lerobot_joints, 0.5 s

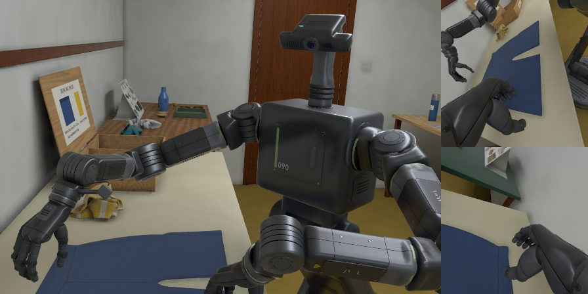R joints 64 32 -52 72 52 -66 13, 646 -209 947, 1 0 -100, 96 29 1, 56, tips 15 12 125, 21 82 125, 4 82 125, -13 83 122, -28 85 109. L joints 64 48 -64 95 104 -75 -58, 439 164 942, 1 -1 -100, 13 99 -1, 56, tips 15 -12 124, 21 -82 126, 4 -82 126, -13 -83 121, -27 -85 109. Torso joints 324. Base. Camera 985 658 1447, -67 -70 -24, -73 68 5
{"right_j1.pos": 63.9, "right_j2.pos": 31.6, "right_j3.pos": -51.6, "right_j4.pos": 71.6, "right_j5.pos": 52.0, "right_j6.pos": -65.9, "right_j7.pos": 12.7, "right_grip.pos": 58, "right_thumb_x.pos": 14.9, "right_thumb_y.pos": 11.6, "right_thumb_z.pos": 124.5, "right_index_x.pos": 21.0, "right_index_y.pos": 82.3, "right_index_z.pos": 125.2, "right_middle_x.pos": 4.2, "right_middle_y.pos": 82.1, "right_middle_z.pos": 125.4, "right_ring_x.pos": -12.6, "right_ring_y.pos": 82.6, "right_ring_z.pos": 121.8, "right_little_x.pos": -27.6, "right_little_y.pos": 85.0, "right_little_z.pos": 109.3, "left_j1.pos": 64.1, "left_j2.pos": 48.0, "left_j3.pos": -63.6, "left_j4.pos": 95.2, "left_j5.pos": 103.5, "left_j6.pos": -75.2, "left_j7.pos": -58.0, "left_grip.pos": 58, "left_thumb_x.pos": 15.1, "left_thumb_y.pos": -11.6, "left_thumb_z.pos": 124.3, "left_index_x.pos": 20.5, "left_index_y.pos": -82.4, "left_index_z.pos": 125.8, "left_middle_x.pos": 4.0, "left_middle_y.pos": -82.4, "left_middle_z.pos": 125.5, "left_ring_x.pos": -12.5, "left_ring_y.pos": -82.8, "left_ring_z.pos": 121.5, "left_little_x.pos": -27.3, "left_little_y.pos": -85.1, "left_little_z.pos": 109.3, "t1.pos": 324.5, "forward.pos": 0.0, "left.pos": 0.0, "turn_left.pos": 0.0}

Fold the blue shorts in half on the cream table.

{"right_j1.pos": 64.9, "right_j2.pos": 24.2, "right_j3.pos": -53.6, "right_j4.pos": 53.8, "right_j5.pos": 55.8, "right_j6.pos": -56.8, "right_j7.pos": 0.5, "right_grip.pos": 58, "right_thumb_x.pos": 15.0, "right_thumb_y.pos": 11.3, "right_thumb_z.pos": 124.5, "right_index_x.pos": 21.0, "right_index_y.pos": 82.5, "right_index_z.pos": 125.2, "right_middle_x.pos": 4.2, "right_middle_y.pos": 82.2, "right_middle_z.pos": 125.6, "right_ring_x.pos": -12.6, "right_ring_y.pos": 82.4, "right_ring_z.pos": 121.7, "right_little_x.pos": -27.7, "right_little_y.pos": 85.7, "right_little_z.pos": 108.7, "left_j1.pos": 63.4, "left_j2.pos": 40.1, "left_j3.pos": -68.5, "left_j4.pos": 85.3, "left_j5.pos": 105.3, "left_j6.pos": -83.3, "left_j7.pos": -79.3, "left_grip.pos": 58, "left_thumb_x.pos": 15.3, "left_thumb_y.pos": -11.3, "left_thumb_z.pos": 124.3, "left_index_x.pos": 20.6, "left_index_y.pos": -82.3, "left_index_z.pos": 125.8, "left_middle_x.pos": 4.0, "left_middle_y.pos": -82.4, "left_middle_z.pos": 125.6, "left_ring_x.pos": -12.6, "left_ring_y.pos": -82.6, "left_ring_z.pos": 121.5, "left_little_x.pos": -27.5, "left_little_y.pos": -84.4, "left_little_z.pos": 109.4, "t1.pos": 323.6, "forward.pos": 0.0, "left.pos": 0.0, "turn_left.pos": 0.0}
